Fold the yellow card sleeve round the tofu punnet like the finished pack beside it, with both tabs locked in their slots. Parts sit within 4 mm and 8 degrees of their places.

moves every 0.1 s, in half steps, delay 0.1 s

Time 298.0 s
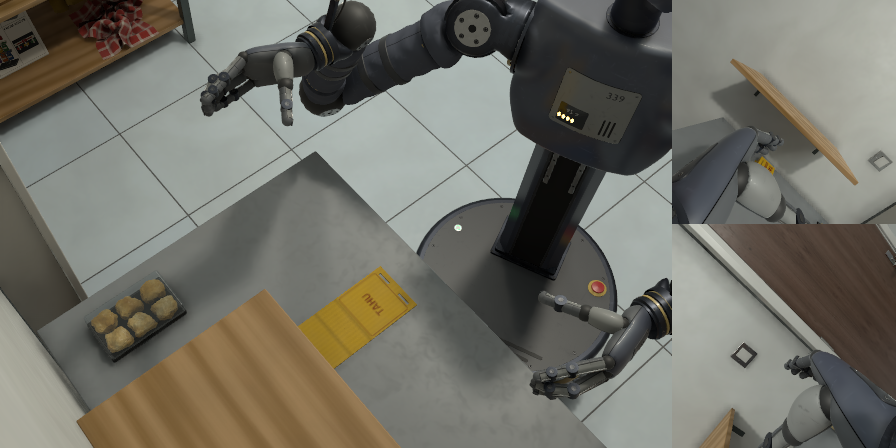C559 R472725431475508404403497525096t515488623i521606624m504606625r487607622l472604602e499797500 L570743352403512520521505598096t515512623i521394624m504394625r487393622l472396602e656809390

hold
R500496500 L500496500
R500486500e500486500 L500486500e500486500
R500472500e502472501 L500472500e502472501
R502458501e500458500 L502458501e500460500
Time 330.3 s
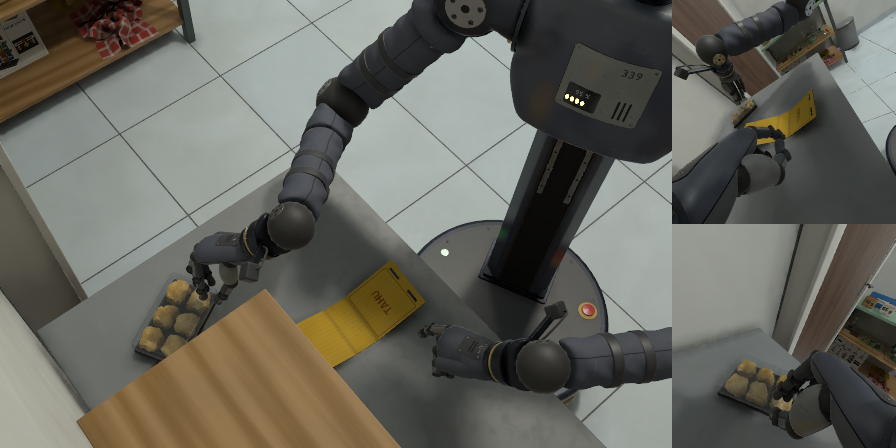C559 R451805398478593469409491541009t515529625i521551626m504556625r488553622l472579609e507780479 L550808369493600505583509445000t532422594i529390621m505460564r490462559l478462555e650764363

Rt500506500m500495500l500495500
Rt500504500i500502500m500501500r500504500l500490500
Rt500493500i500514500m500511500r500516501l500495500
Rt500484500i500525500m500524502r500525500l500506500
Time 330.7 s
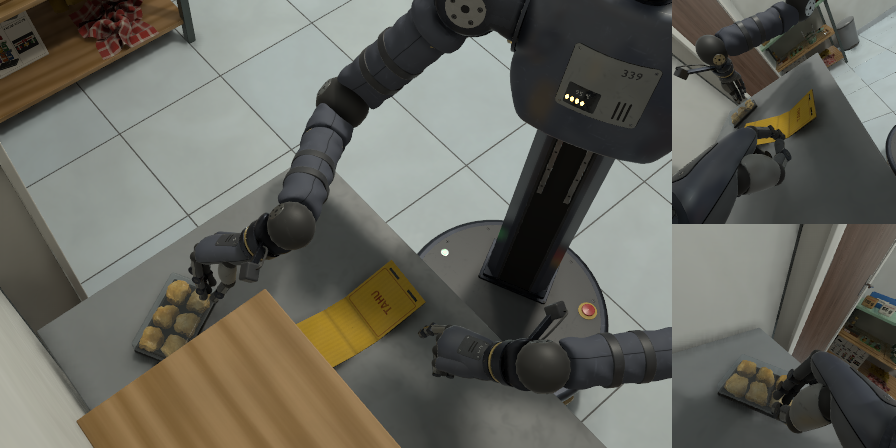C559 R451805398478593469409491541002t515535625i521551625m504552625r488553622l472570609e507780479 L550808369493600505583509445000t532422594i529390621m505460564r490462559l478462555e650764363

Rt500477500i500527501m500526501r500527500l500517500
Rt500474500i500526500m500525500r500527499l500520499
Rt500475500i500528499m500523499r500521500l500520496
Rt501477499i500522499m500525499r500526499l500522491
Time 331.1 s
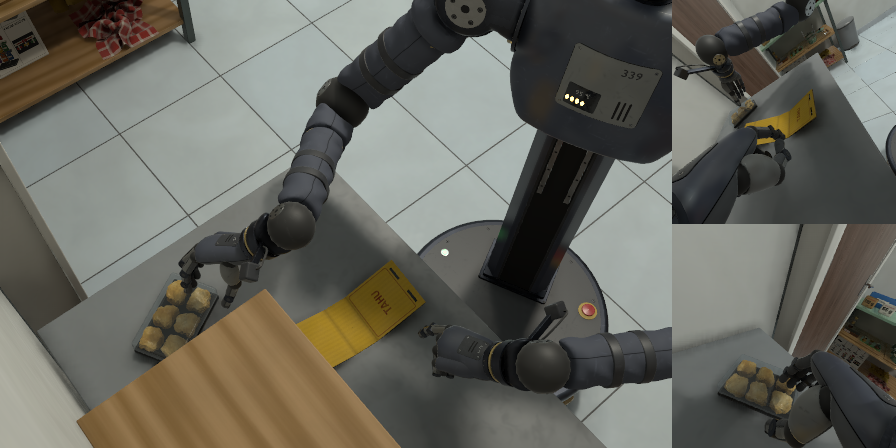C559 R451805398478593469409491541059t515509625i521583626m504582626r487586622l472588609e507780479 L550808369493600505583509445000t532422594i529390621m505460564r490462559l478462555e650764363

Rt500474494i500529492m500529494r500526494l500522488
Rt500475490i500526487m500530488r500530487l499524482
Rt500474484i500525485m500526485r500524484l498520481
Ri500514490
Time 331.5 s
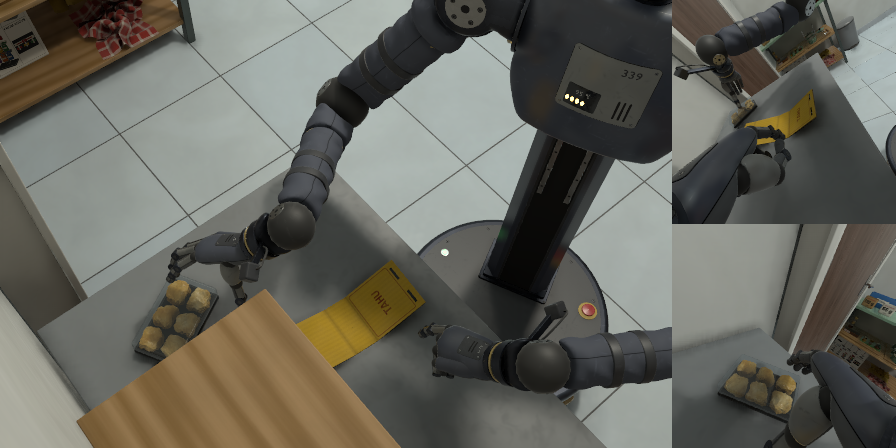C559 R451805398478593469409491541096t515478619i521617617m504617618r487619614l471615594e507780479 L550808369493600505583509445000t532422594i529390621m505460564r490462559l478462555e650764363

Rt499490490i500507493m500509492r500508493l499506494
Rt499492493i500504496l500501500
Ri500503497m500502498
R492502498t500505505i500494506m500494506r500495505l501496505
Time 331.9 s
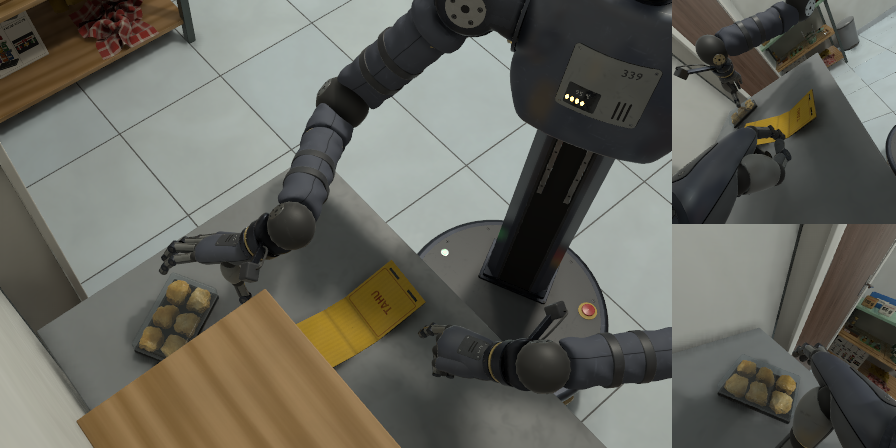C559 R451805398478593469409491541096t515464607i521628608m504630608r487630605l470624584e507780479 L550808369493600505583509445000t532422594i529390621m505460564r490462559l478462555e650764363

R473506492503498499500t500512509i500488510m500488510r500488510l502489511
R450512484505496498500t500512509i500487510m500488510l502489511
R433520477508496498500t500510507i500486510m500487509r500488509l501489509
R431528476508498498500i500493504m500489507r500489507l501496503
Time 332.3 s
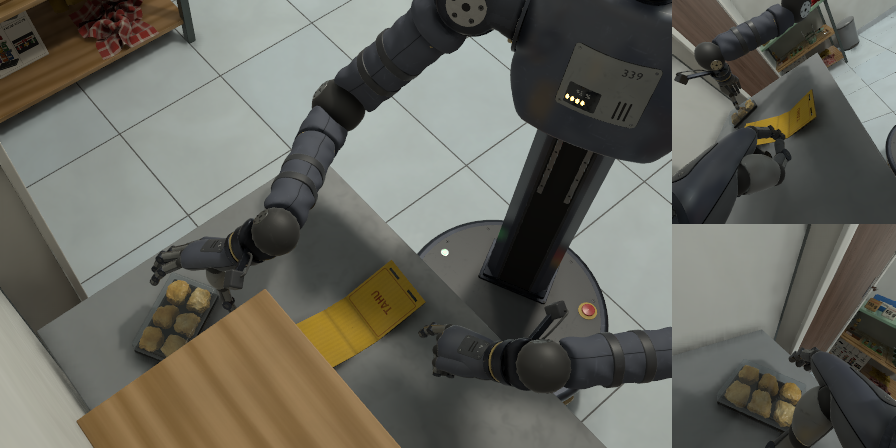C559 R443807396479594472408491539096t515474615i521617617m504619618r487620614l472614595e505779476 L550808369493600505583509445000t532422594i529390621m505460564r490462559l478462555e650764363

R456536485505498498500t500504502i500493504m500494503r500495503l500495503
R482544495t500503501m500496502r500495503l500497502
R496542500t500505503
R500536500t500502501i500500499
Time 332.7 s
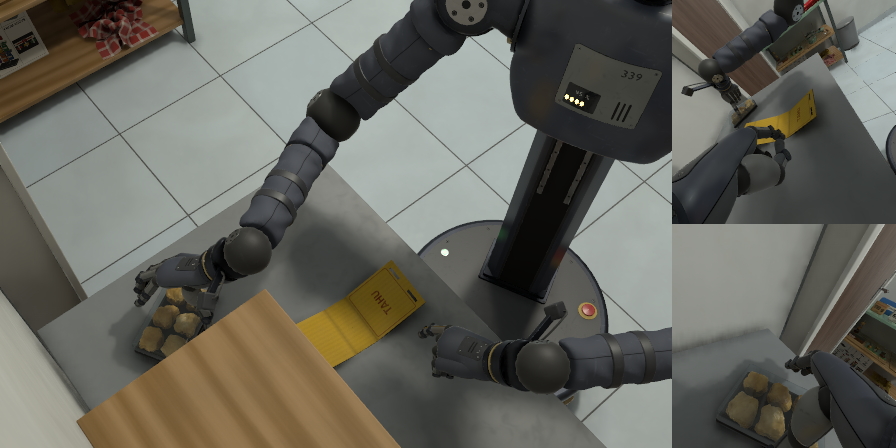C559 R435815394481595475408491537096t515480619i521607624m504610623r487612619l472608599e503777470 L550808369493600505583509445000t532422594i529390621m505460564r490462559l478462555e650764363

R503530499t500495497i500502498
R502524501t500502501
R499512502t500503502
R502506501t501506503i500502499
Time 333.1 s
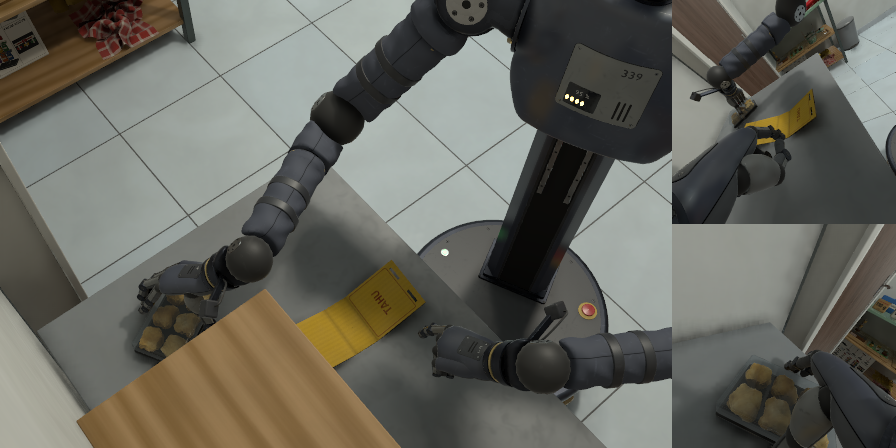C559 R435821394480595475408491537096t515480619i521605624m504610624r487610620l472607600e505778469 L550808369493600505583509445000t532422594i529390621m505460564r490462559l478462555e650764363

Rt500503501i500502498
Rt500501500i500503498
Ri501504497
Ri501508496m500499500r500498501l500499501
Rt500504502i500496500m500495502r500494501l500496503
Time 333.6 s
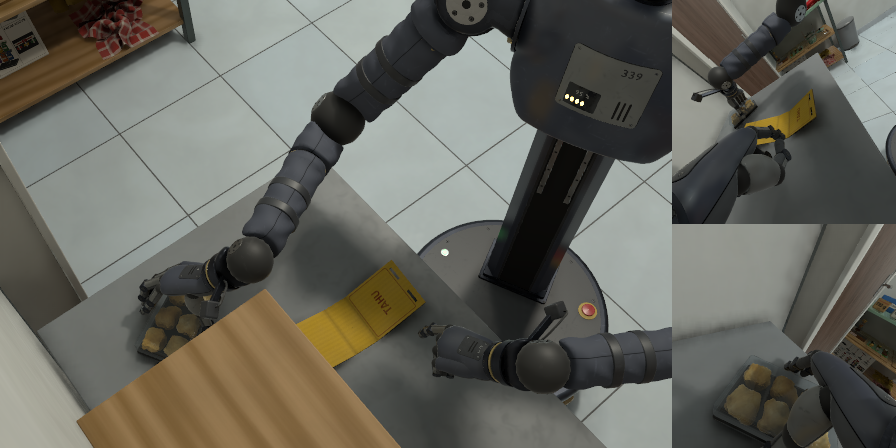C559 R435822394480595475408491537096t515485621i521604625m504610624r487610620l472607600e505778469 L550808369493600505583509445000t532422594i529390621m505460564r490462559l478462555e650764363

Ri500495501
Rt500504502r500496501
Rt501500500i500503499m500495500r500494501
Rt500501500m500495500r500494500l500499501
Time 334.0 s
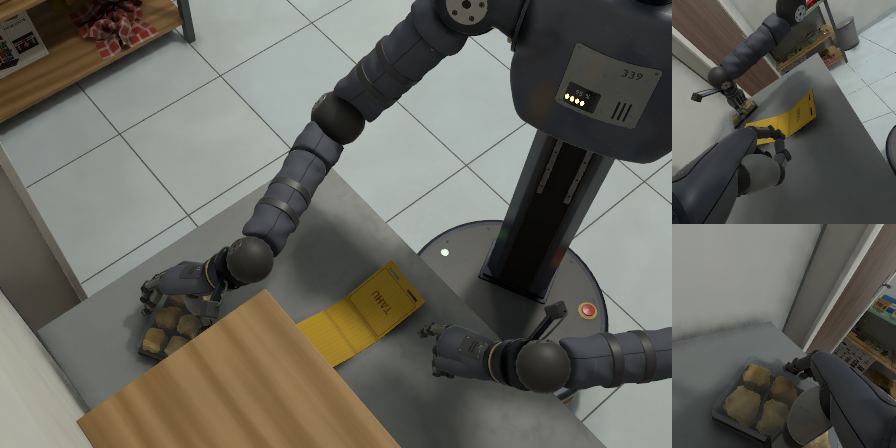C559 R435821394480595474408491537096t515484621i521601626m504605625r488604621l472604602e505778469 L550808369493600505583509445000t532422594i529390621m505460564r490462559l478462555e650764363

Rm500495500l500503498
Rm500495500r500496500
Rm500495500r500495500
Rm500495500r500494500
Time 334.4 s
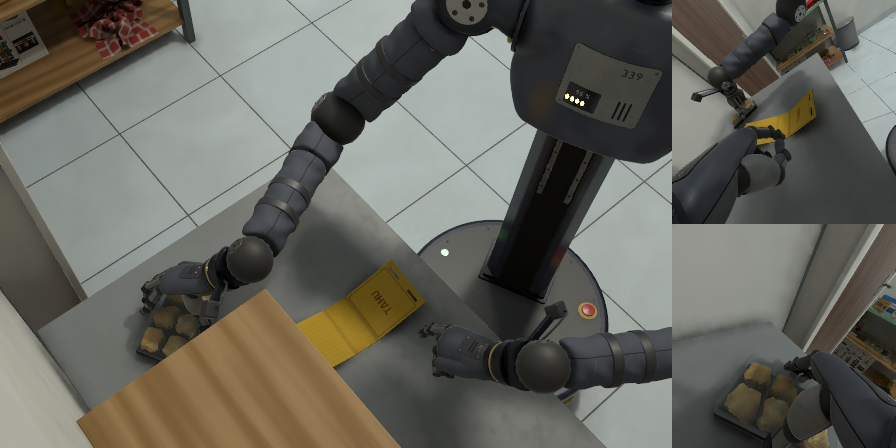C559 R435821394480595474408491537096t515482620i521604625m504598625r488597621l472604602e505778469 L550808369493600505583509445000t532422594i529390621m505460564r490462559l478462555e650764363

Rm500495500r500495500
Rm500495500r500500501
Rt500511504i500499500m500499500l500498501
R500500500t500518506i500496501m500499500r500499500
Rt500523506i500493502m500497500r500499500l499498501
Rt499521506i500492502m500495500l499498501
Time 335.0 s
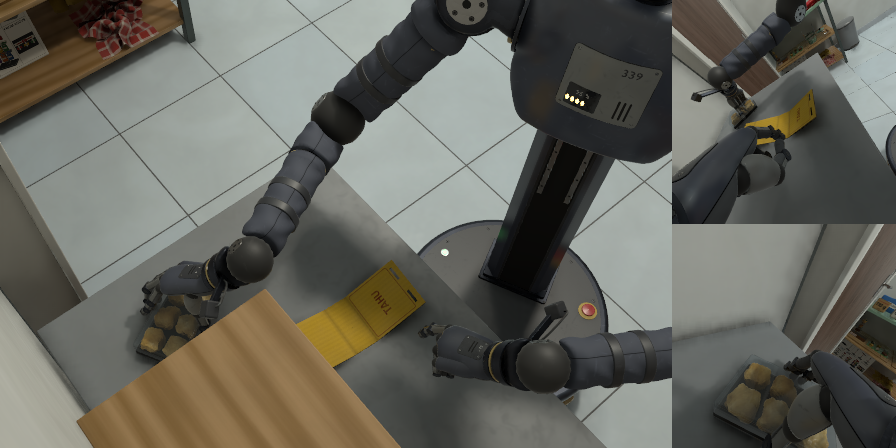C559 R435821394480595475408491537096t516484621i521603625m504595625r488595622l473602604e505778469 L550808369493600505583509445000t532422594i529390621m505460564r490462559l478462555e650764363

Rt498517504r500498500
Rt497516503i500492502m500494500r500497500l499498501
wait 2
R500486500
R500460500e485490506
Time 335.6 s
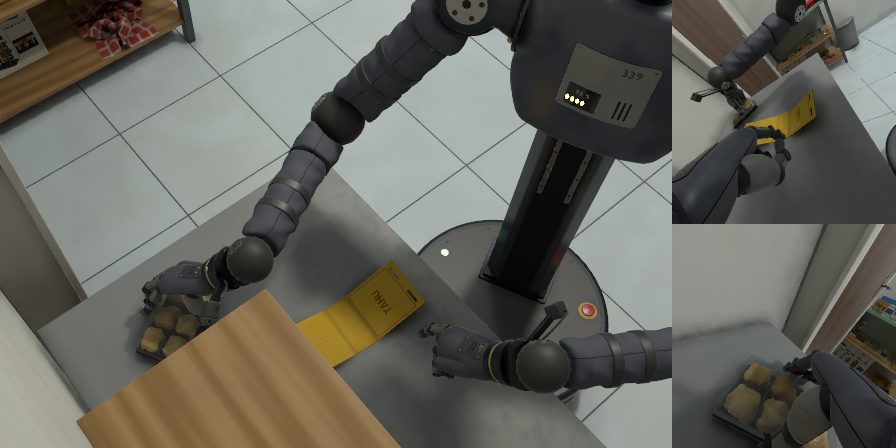C559 R435821394480595475408490537093t516489623i521601626m504593626r487594622l472600605e505778469 L550808369493600505583509445000t532422594i529390621m505460564r490462559l478462555e650764363

R506432501498498499500r500497500l500498501e482486513
R520416502498494499500e483488518
R547432505500484500500e494498533
R579462509500474500500e507508554
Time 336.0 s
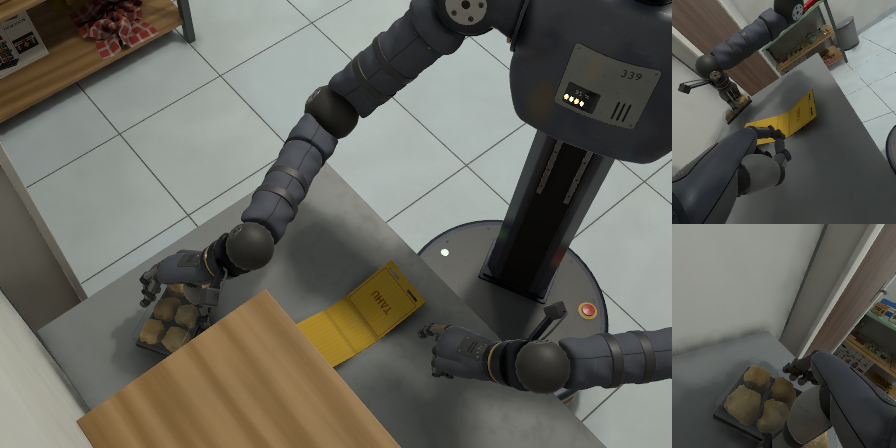C559 R437809394481595474407491536090t515491624i521599626m504594626r487593622l473598606e502776471 L550808369493600505583509445000t532422594i529390621m505460564r490462559l478462555e650764363

R603488512500468500500e517512566
R609498513500466500500e518510567
R610504512500466500500e519506562
R609504509500464500500t498513503l499501500
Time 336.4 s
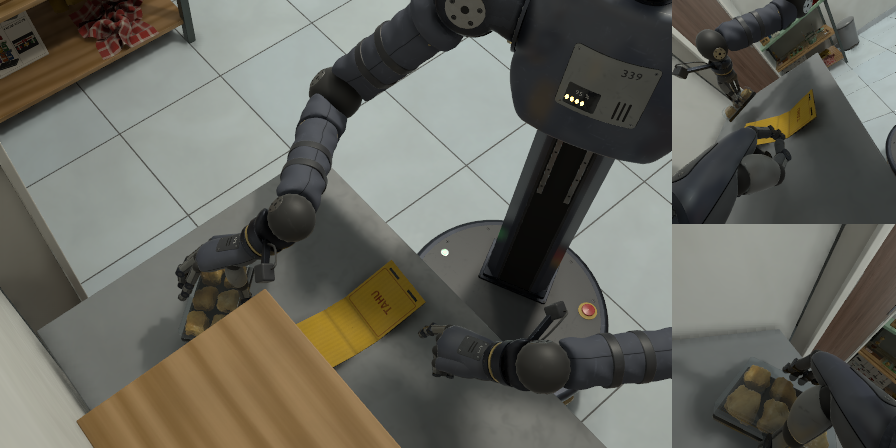C559 R456804396486595471402491515090t515491624i521599626m504594626r487593622l473598606e505778484 L550808369493600505583509445000t532422594i529390621m505460564r490462559l478462555e650764363

R611504510501464498500
R610504512501466498500
R610504512500466500500l500502499e514496546
R608504511500464500500t499514503i500496501l500503498e509494541
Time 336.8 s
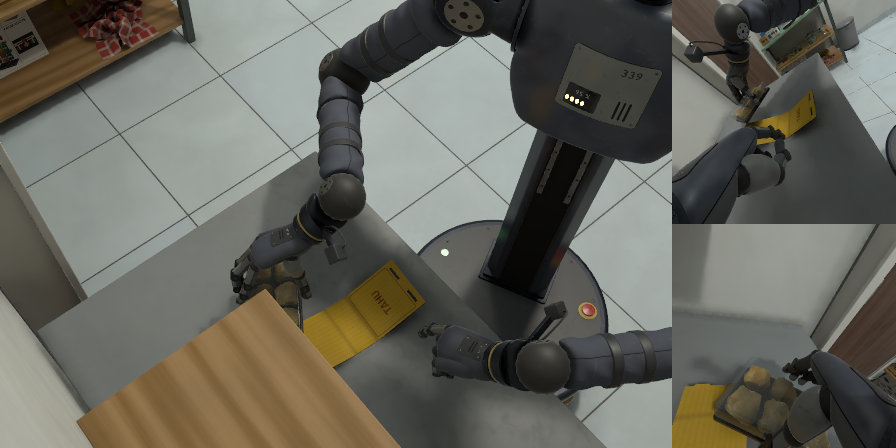C559 R480805398494595469401491490092t514489623i521599626m504594626r487594622l472599605e509779496 L550808369493600505583509445000t532422594i529390621m505460564r490462559l478462555e650764363

R608504511500464500500e510494537
R608504511498466499500t500513503l500499501e513496530
R609502509499466497500m501494500l500498501e513498525
R606502510501466498500e513500518
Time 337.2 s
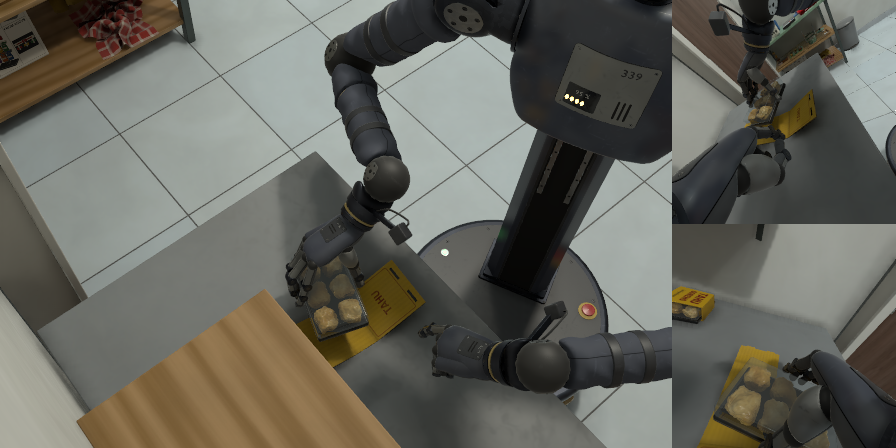C559 R503806400502595468407490465091t514490624i521599626m504594626r487594622l473600605e511778504 L550808369493600505583509444000t532422594i529390621m505460564r490462559l478462555e650764363

R591502508500470500500l499501500e511502513
R567502507500478500500e509502509
R541502504500486500500e505502503
Rt500513503l500499501e502500501
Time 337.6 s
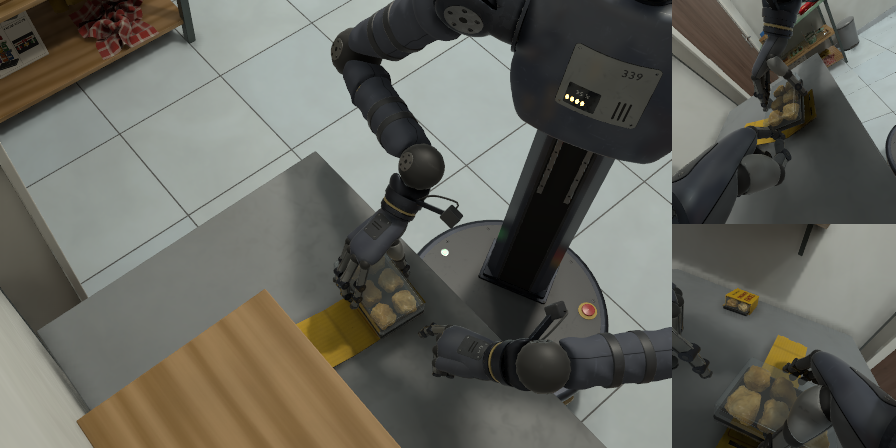C559 R523807402509595469416490446091t514490624i521599626m504594626r487594622l472600605e514778507 L550808369493600505583509445000t532422594i529390621m505460564r490462559l478462555e650764363

hold
hold
R500500500l500501500
R500512500
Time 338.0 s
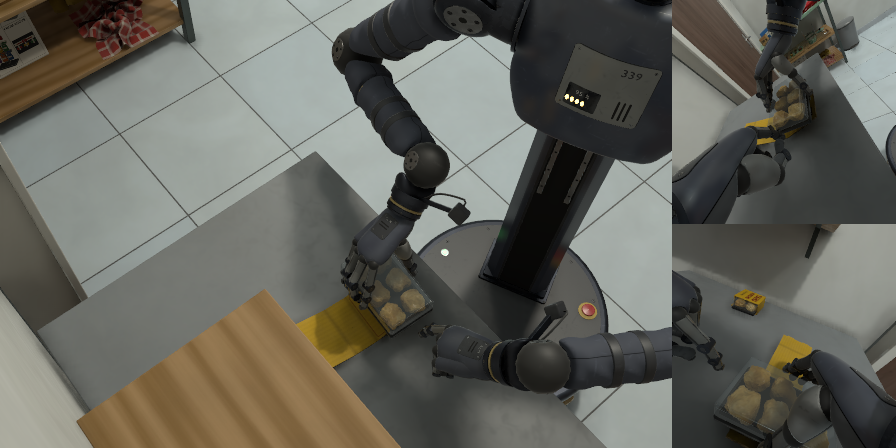C559 R525807402509595469418490444091t515490624i521599626m504594626r487594622l472599605e514778507 L550808369493600505583509445000t532422594i529390621m505460564r490462559l478462555e650764363

R500526500501502498500
R499532502l500499501
R499528502
R499528502
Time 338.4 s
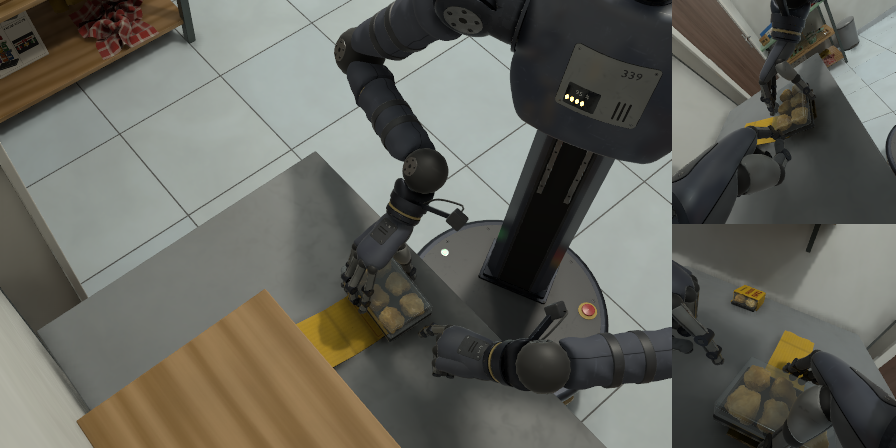C559 R525812402510595470417491445091t515490624i521599626m504594626r487594622l472599605e516779508 L550808369493600505583509445000t532422594i529390621m505460564r490462559l478462555e650764363

R500526500t500513503l500501500
R500524500
R500518500
R502516501l500499501
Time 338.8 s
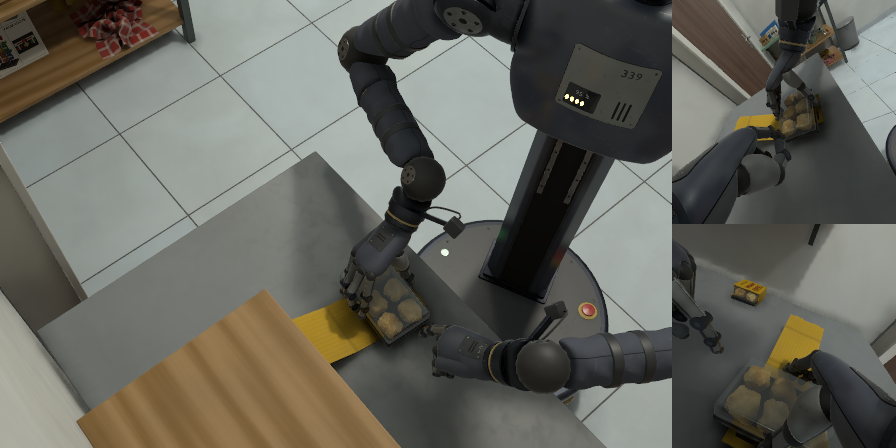C559 R524817402510595470417491445091t515490624i521599626m504594626r487594622l472600605e517779509 L550808369493600505583509445000t532422594i529390621m505460564r490462559l478462555e650764363

R502512501
R500508500
R500506500500500500500l500501500
hold
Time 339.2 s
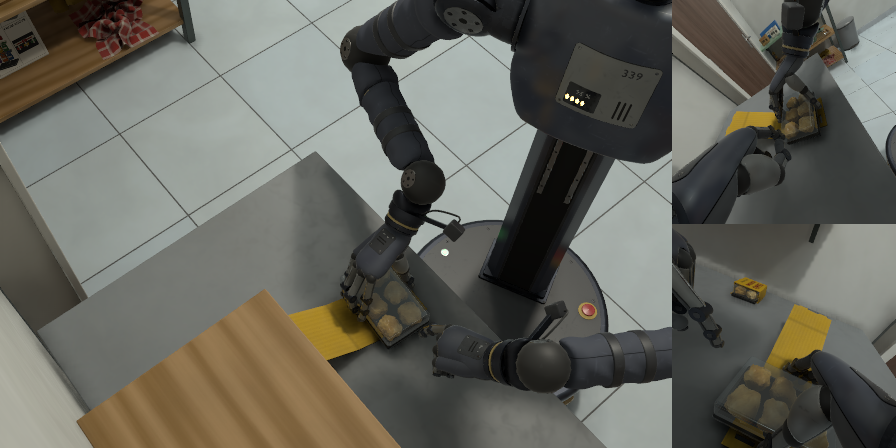C559 R525820402510595469417490445092t515490624i521599626m504594626r487594622l472599605e518780509 L550808369493600505583509445000t532422594i529390621m505460564r490462559l478462555e650764363

hold
R498500499500500500500l499498501
hold
hold
R500500500
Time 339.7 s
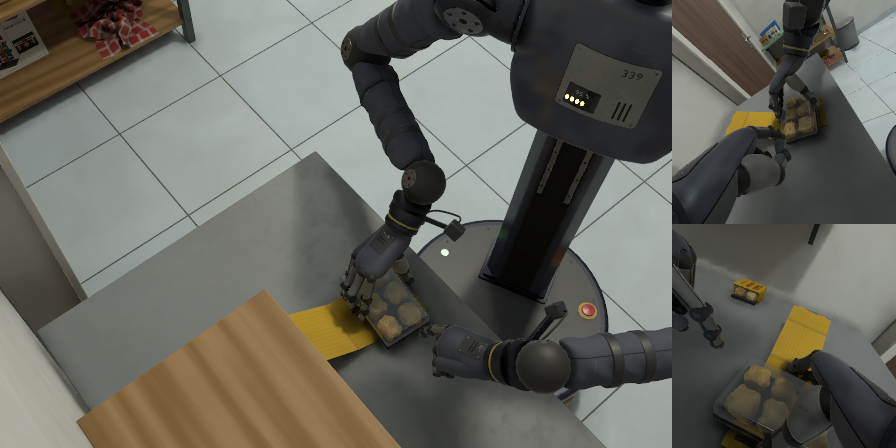C559 R525819402509594468417489445092t516490624i521599626m504594626r487593622l472598606e518780510 L550808369493600505583509445000t532422594i529390621m505460564r490462559l478462555e650764363

R500500500500500500500
hold
hold
hold
hold
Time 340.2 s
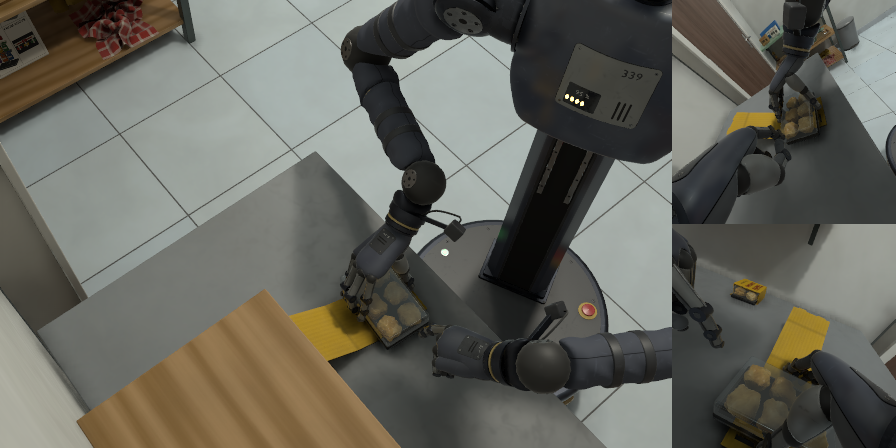C559 R525819402509594468417489445092t516490624i521599626m504594626r487593622l472598606e519780509 L550808369493600505583509445000t532422594i529390621m505460564r490462559l478462555e650764363

Rt497513503r501497501l500498501
hold
hold
Rt498511503i500497501m500496500l500499500
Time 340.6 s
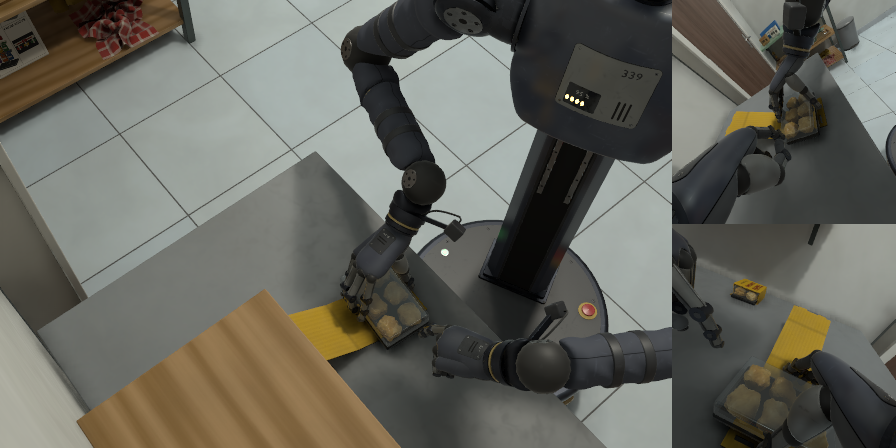C559 R525819402509594468417489445093t515488623i521599626m504594626r488593622l472598606e519780509 L550808369493600505583509445000t532422594i529390621m505460564r490462559l478462555e650764363

Rt500505501i500499500m500498500r500499500
Rt501500500i500501500m500501500r500501500l500501500
Rt499499499i500502499m500502500r500502500l500502499
Rt498499499i500504499m500503500r500504500l500503499
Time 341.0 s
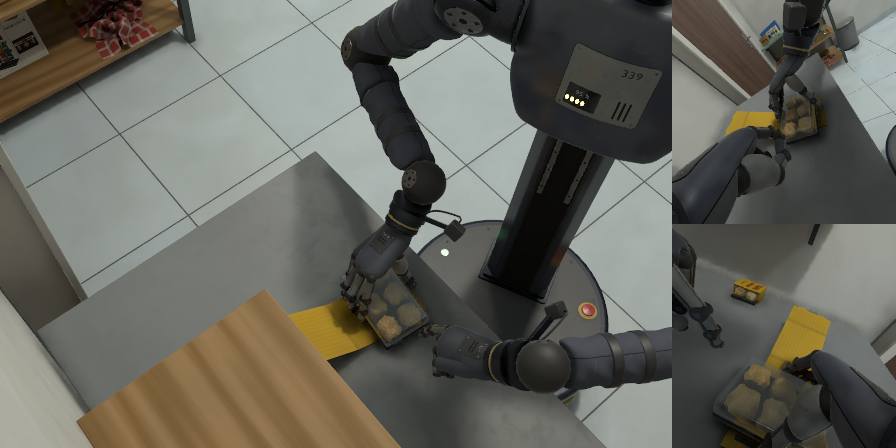C559 R524819402508595468417489445096t517485622i521599626m504595626r488594622l472598606e519780509 L550808369493600505583509445000t532422594i529390621m505460564r490462559l478462555e650764363

Rt499496498i500504498m500504500r500504500l499503498
Rt500498499i500504499m500509500r500508500l499506497
Rt500501501i500503499m500511499r500511498l499508495
Ri500505498m500509498r500510498
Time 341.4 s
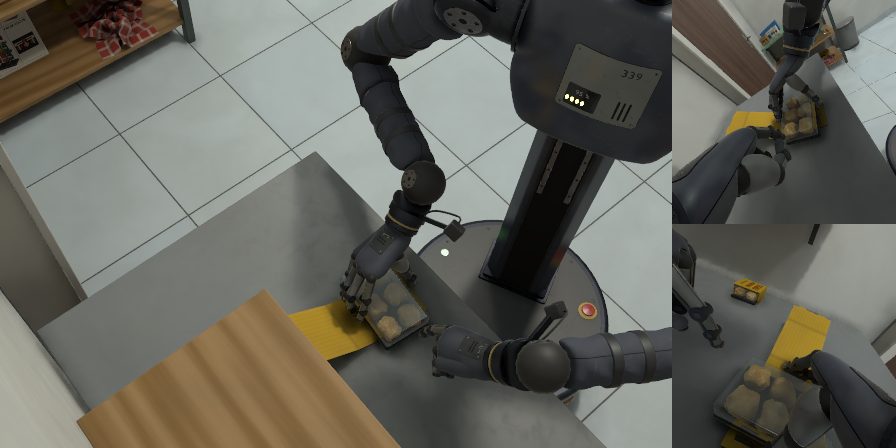C559 R524820402509594468417489445096t516483621i521602625m504600626r488599622l472600605e518780509 L550808369493600505583509445000t532422594i529390621m505460564r490462559l478462555e650764363

Ri500504498l500504497
Rt500501500l500504498
hold
Rl499503498
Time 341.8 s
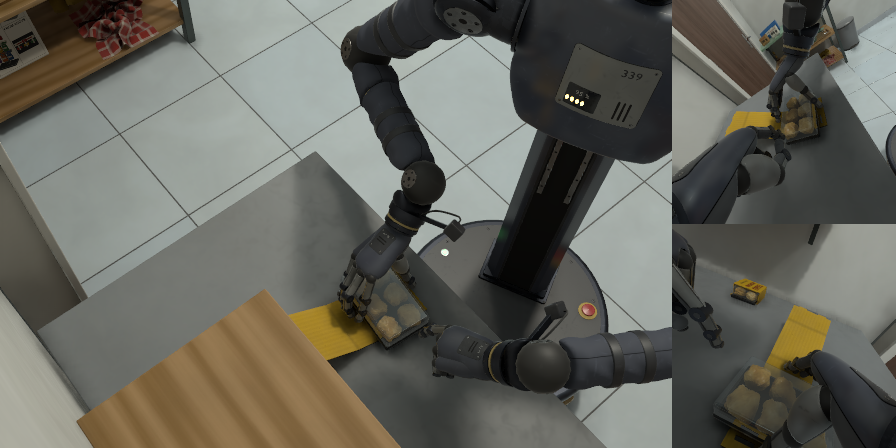C559 R524819402509594468417489445096t515485622i521604625m504608624r488609621l472605602e518780509 L550808369493600505583509445000t532422594i529390621m505460564r490462559l478462555e650764363

Rt501501500l499500500
Rt500501500i500505498l500499501
Rt500501499
Rt500502499
Rt499501499
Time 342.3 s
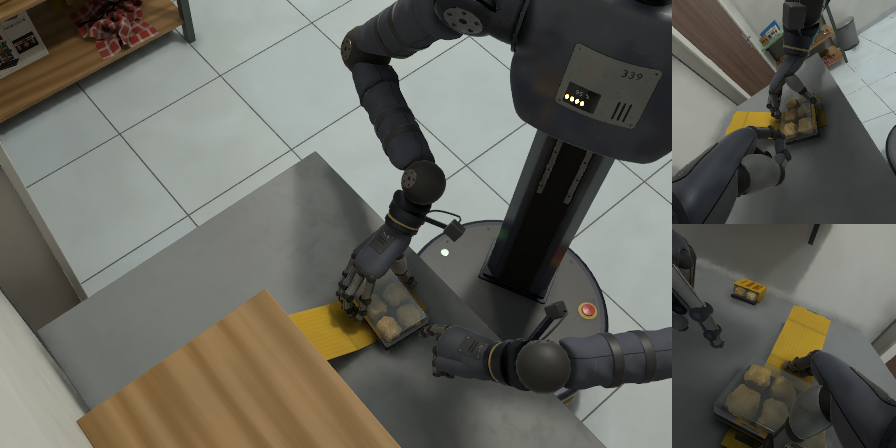C559 R525819402509594468417489445096t516485621i521604625m504609624r488609621l472607601e518780509 L550808369493600505583509445000t532422594i529390621m505460564r490462559l478462555e650764363

Rt496501499
Rt496498498
Rt497498500
Rt498499501
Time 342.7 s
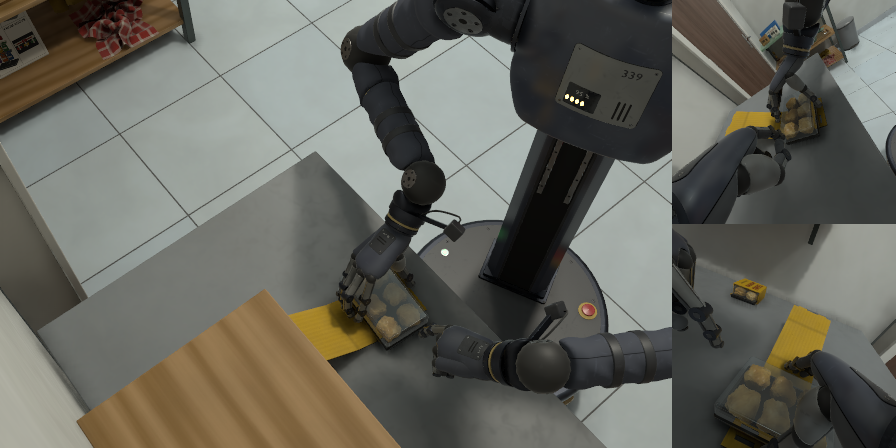C559 R524820402509594468417489445096t513486620i521605624m504609624r488609621l472607601e518780509 L550808369493600505583509445000t532422594i529390621m505460564r490462559l478462555e650764363

Rt503500502
Rt502501502
Rt504500501
Rt501500500
